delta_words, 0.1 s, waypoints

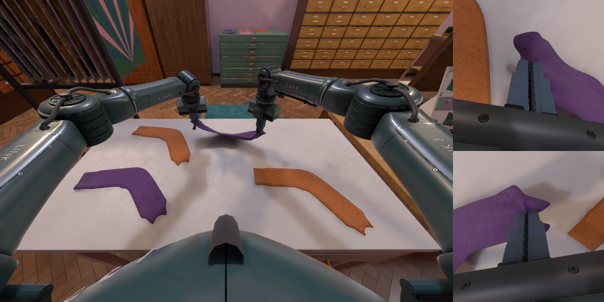R 139 386 509, 0 100 -1, 73 -1 -68, 2. L -144 384 584, -9 91 39, 98 0 22, 4. Base. Head 0 45. Camera 1295, 0 71 71, 100 0 0

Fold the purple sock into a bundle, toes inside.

R right 0 tipaway 0 open 2 L right 0 tipaway 0 open 1 B501517500
